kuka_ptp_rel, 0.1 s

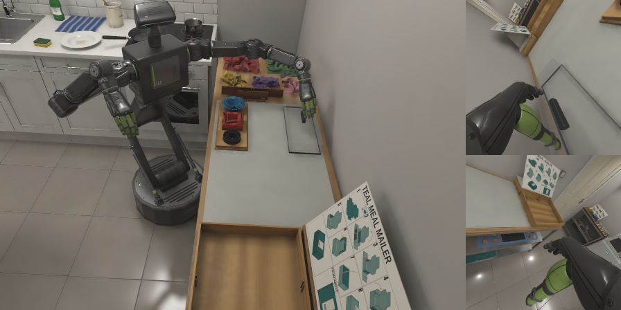R joints 92 72 -48 107 -98 101 -150, 434 -372 308, 0 0 -100, 100 0 0, 96, tips 15 -12 123, 21 106 124, 4 106 125, -13 107 122, -28 104 102. L joints 99 51 -100 42 119 -59 -62, 644 477 136, 18 19 -96, -75 67 0, 96, tips 15 11 123, 21 -103 125, 4 -105 125, -13 -106 122, -27 -100 104. Torso joints 411. Base. Camera 1452 -752 1140, -53 49 -69, 64 76 5

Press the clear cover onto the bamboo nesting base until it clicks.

; hold
